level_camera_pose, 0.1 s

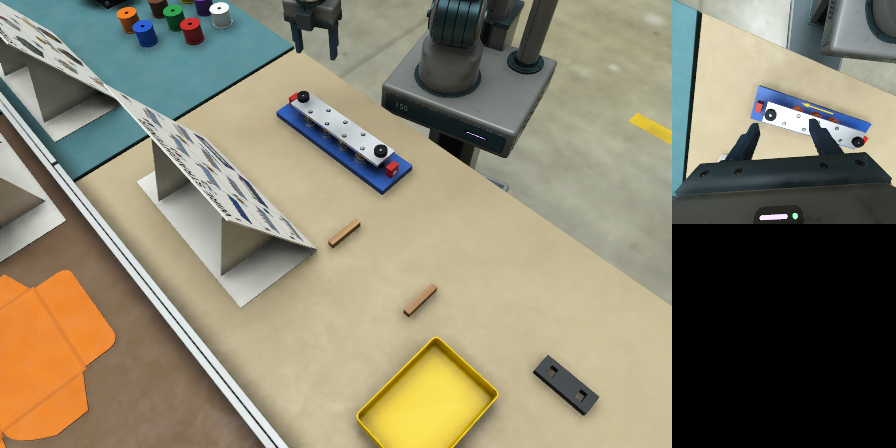R -73 695 916, 1 100 -1, 93 -1 -36, 70. Base. Camera 883, -4 83 55, 100 4 0
R482674479501600499593499464070 B500500500

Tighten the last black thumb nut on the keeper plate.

done
